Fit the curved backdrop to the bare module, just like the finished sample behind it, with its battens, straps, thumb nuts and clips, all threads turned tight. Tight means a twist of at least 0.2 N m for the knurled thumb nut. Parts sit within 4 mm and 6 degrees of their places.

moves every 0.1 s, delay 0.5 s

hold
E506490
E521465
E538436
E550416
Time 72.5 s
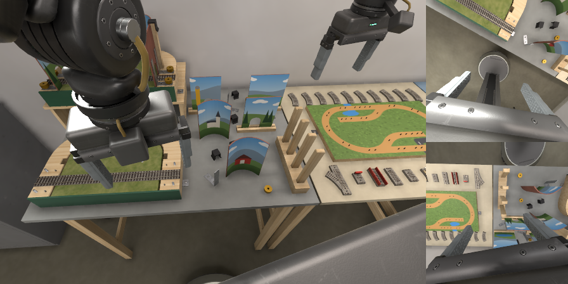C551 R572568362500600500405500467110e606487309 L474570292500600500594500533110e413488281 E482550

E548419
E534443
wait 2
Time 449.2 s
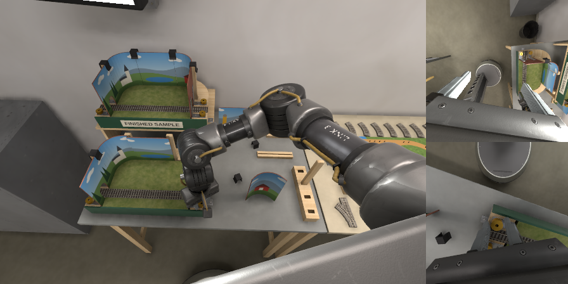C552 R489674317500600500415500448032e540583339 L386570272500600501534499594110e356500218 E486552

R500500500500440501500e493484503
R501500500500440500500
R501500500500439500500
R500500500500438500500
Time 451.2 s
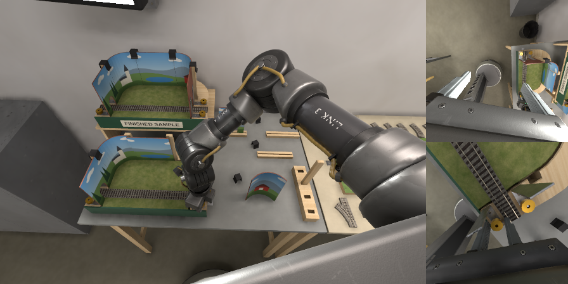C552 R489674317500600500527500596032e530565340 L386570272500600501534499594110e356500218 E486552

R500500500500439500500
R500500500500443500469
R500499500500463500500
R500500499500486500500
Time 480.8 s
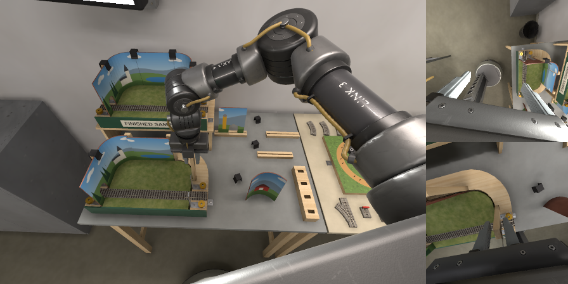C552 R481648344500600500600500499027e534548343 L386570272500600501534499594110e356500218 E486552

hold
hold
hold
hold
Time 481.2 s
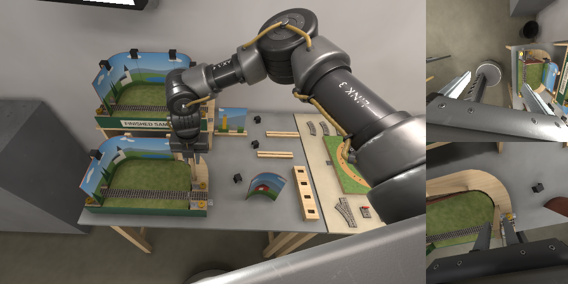C552 R481648344500600500600500499027e534548343 L386570272500600501534499594110e356500218 E486552

hold
hold
hold
hold
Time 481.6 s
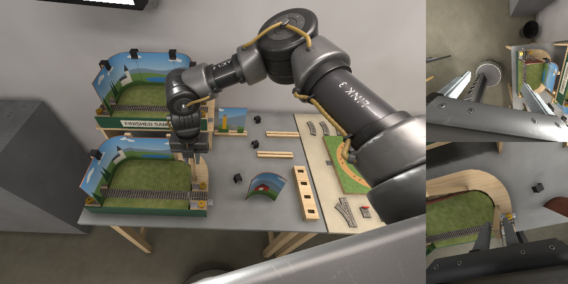C552 R481648344500600500600500499027e534548343 L386570272500600501534499594110e356500218 E486552

R501493500
R500485500
R500475500
R502468499500499500500
R506468499500496500500
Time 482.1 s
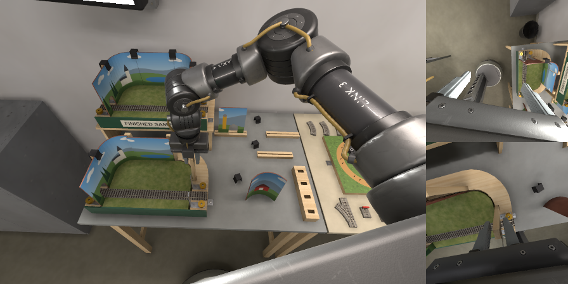C552 R481648344500600500600500499027e534548343 L386570272500600501534499594110e356500218 E486552

R512473498500492500504e513475500
R523485497500484500500
R534497496500476500500
R545506494499469500500
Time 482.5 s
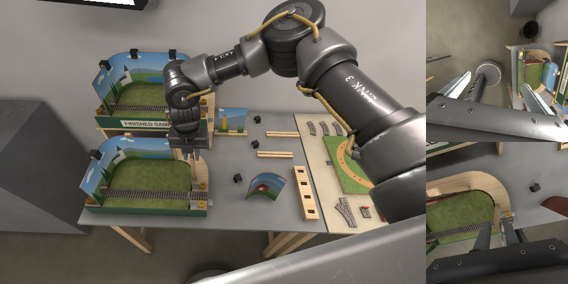C552 R481640344500600500600500499027e535544343 L386570272500600500534499594110e356500218 E486552

R554510493500463500500
R558512492500460500500
R559512491500459500500
R559512490500458499500e550499498
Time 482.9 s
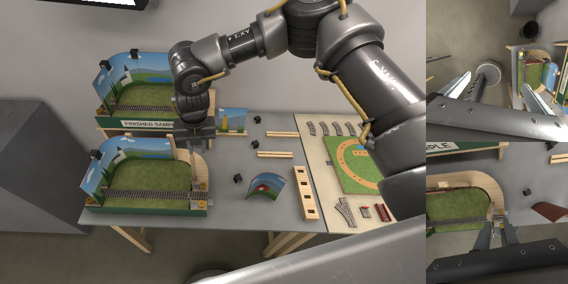C552 R488631343500600501599500516027e541534344 L386570272500600501534499594110e356500218 E486552

R556511491500460499500e549506495
R551511492499463500500e551513493
R546511493499467500500e548514492
R537511495500473500500e538514492
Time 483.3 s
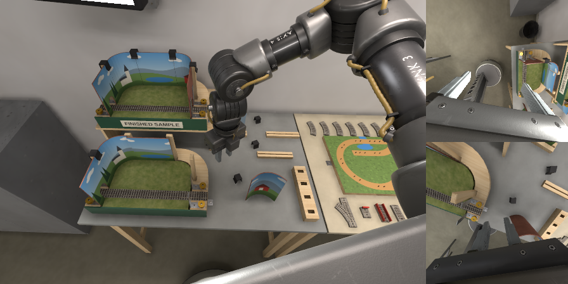C552 R510635340500600501576500565031e559533346 L386570272500600500534499594110e356500218 E486552

R529512496500479500500e531518492
R519511497500486500500e523516493
R511508498500492499500e513511496
R505504499500496499500e503505499
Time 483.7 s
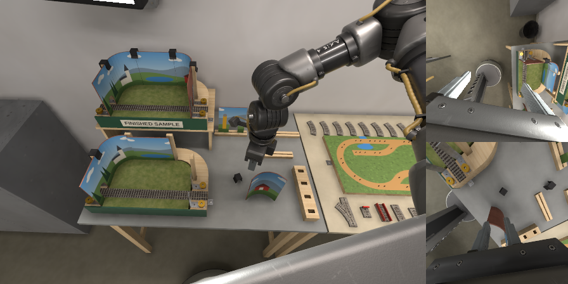C552 R533640337500600500530500595031e581536344 L386569272500600501534499594110e356500218 E486552

R501501500
hold
hold
R500506500
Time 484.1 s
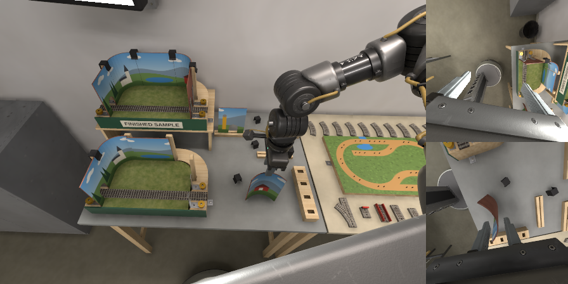C552 R543644336499600500504500600031e594542341 L385569272500600501534499594110e355500218 E486552

R501513499
R501520499
R500523500
R500522500
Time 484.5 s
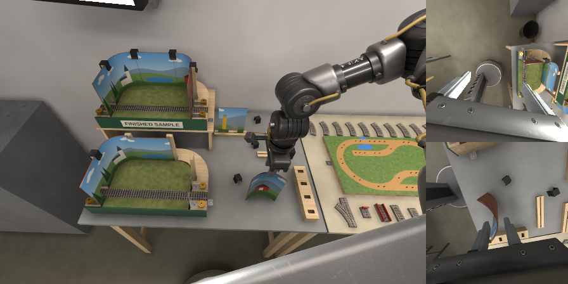C552 R544646335500600500501500600031e595544341 L386570272500600500534499594110e356500218 E486552

R500517500
R500509500
hold
R500500500
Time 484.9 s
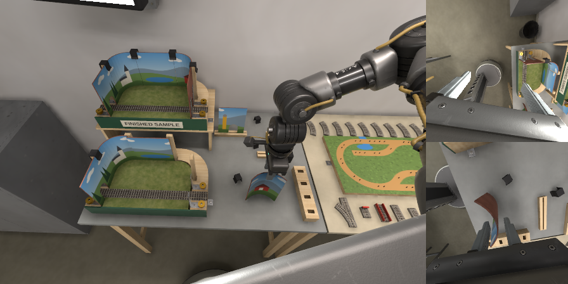C552 R544652335500600500502500600031e595547342 L386570272500600501534499594110e356500218 E486552

R500500500500500500470
hold
hold
hold
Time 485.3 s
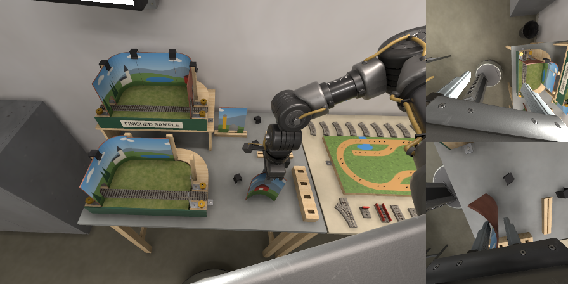C552 R544658335500600500502500600031e594553342 L386570272500600501534499594110e356500218 E486552

hold
hold
R500499500
R500494500
R500487500
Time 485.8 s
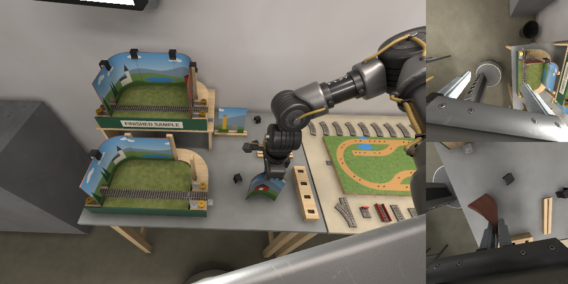C552 R544658335500600500502500600004e594553342 L386570272500600501534499594110e356500218 E486552

R500476499
R501468499e503474498
R500464500
R500465500
R500472500
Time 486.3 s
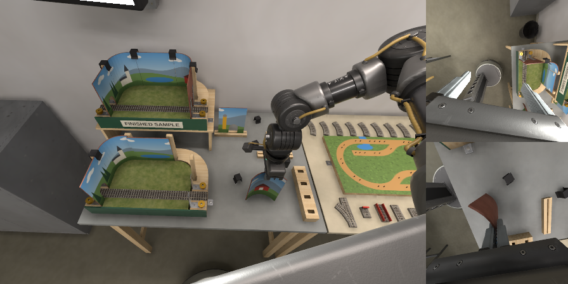C552 R544657335500600500502500600004e594553342 L386570272500600501534499594110e356500218 E486552

R500482500
R500492500
R500497500
hold
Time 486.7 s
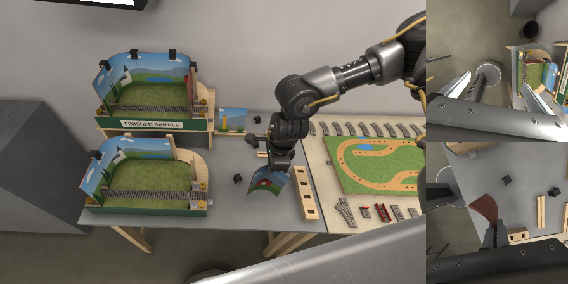C552 R544645335500600500502500600004e596543341 L386570272500600501534499594110e356500218 E486552

hold
R506500499
R512500499
R518500498
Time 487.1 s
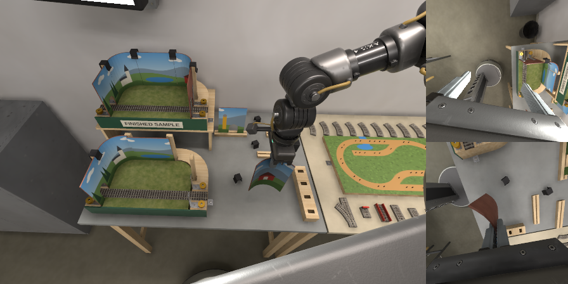C552 R544636335500600500502500600004e597537340 L386570272500600501534499594110e356500218 E486552

R521500498
R519500499
R513500499
R506500499
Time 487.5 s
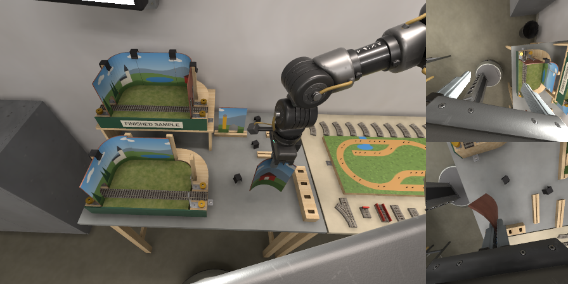C552 R546636335500600500502500600004e598537339 L386570272500600501534499594110e356500218 E486552

R502499500
hold
hold
B501500500
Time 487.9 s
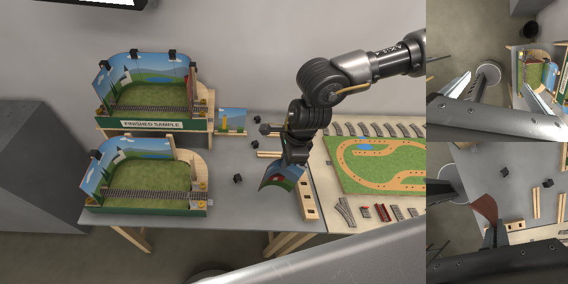C552 R553637335500600500502500600004e605538336 L385570272500600501534499594110e355500218 E486552

B509500504
B522500511
B538501521
B549502529
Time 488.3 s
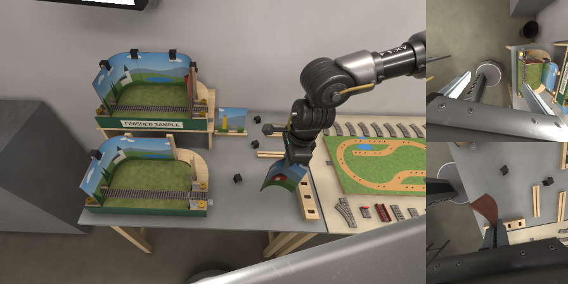C552 R555636335500600500502500600004e608538335 L386570272500600501534499594110e356500218 E486552

R495503507 L495503508 B555502531
R496501504 B556502529
R499499499 B552502526
B541501520
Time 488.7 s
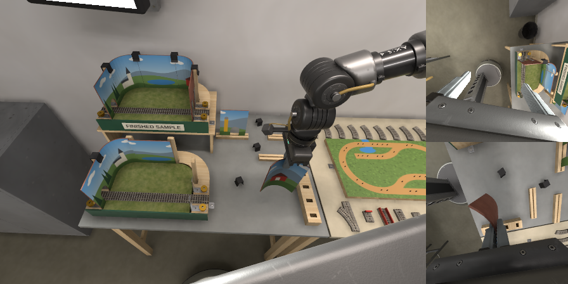C552 R554636336500600501502499600004e608538335 L385569273500600501534499594110e355500219 E486552

L503498494 B527501513
R503498495 B511501506
hold
hold
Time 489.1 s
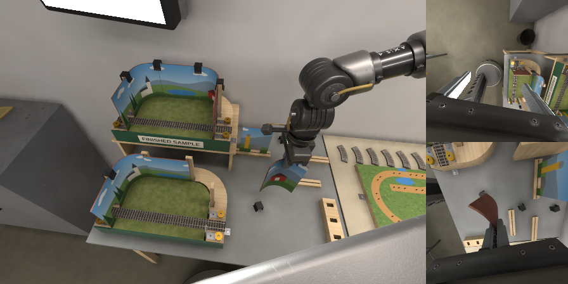C552 R554637334500600499502501600004e610538329 L385570272500600500534500594110e357500215 E486552

hold
hold
hold
hold
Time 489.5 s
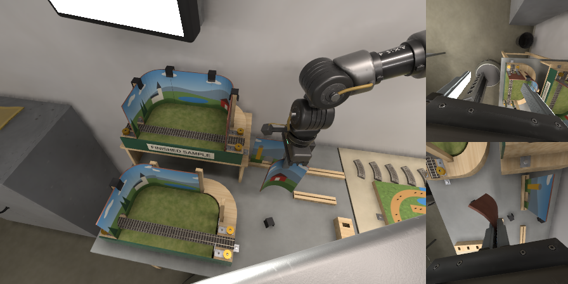C552 R555637334501600499502501600004e608538333 L386570272500600500534500594110e356500216 E486552

hold
hold
B500500500 E499500
E490500
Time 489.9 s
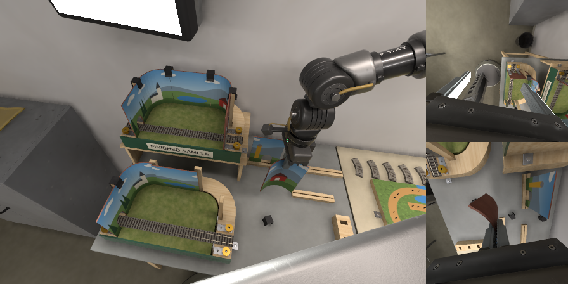C552 R554636335500600500502500600004e607538335 L385570272500600501534499594110e356500218 E486552

E478500
E473500
hold
hold
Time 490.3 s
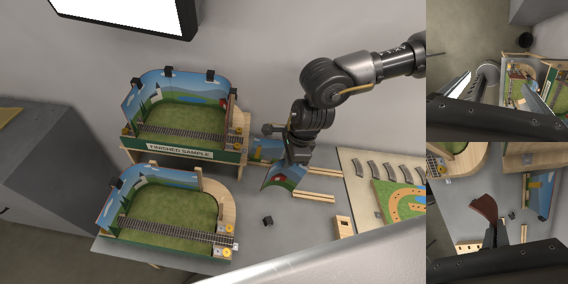C552 R554636335500600500502500600004e607538335 L385570272500600501534499594110e356500218 E486552

hold
hold
hold
hold
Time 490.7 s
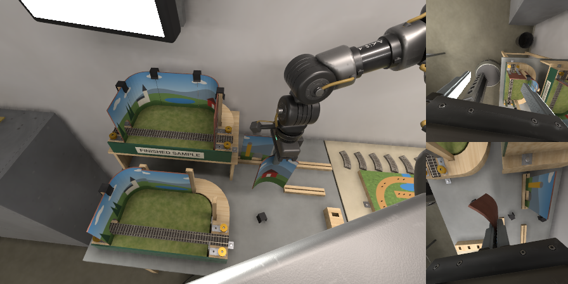C552 R546636339500600500493500600004e599538343 L383570263500600500526499597110e357500206 E481552

hold
R496494496500502500500
R489488493500505500500
R479480490500510500500
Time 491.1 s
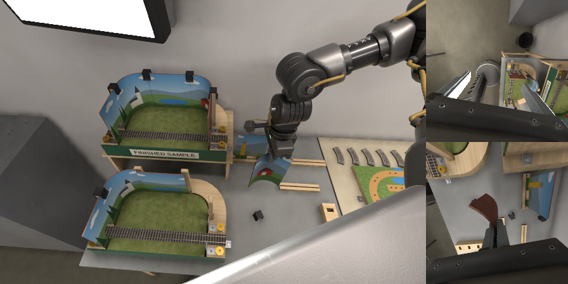C552 R543636340500600500491500600004e596538345 L382570260500600501524499597110e358500203 E480552

R470474487500514500500
R461466484500517500500
R455462482500520500500e451464504
R452459481500522500500
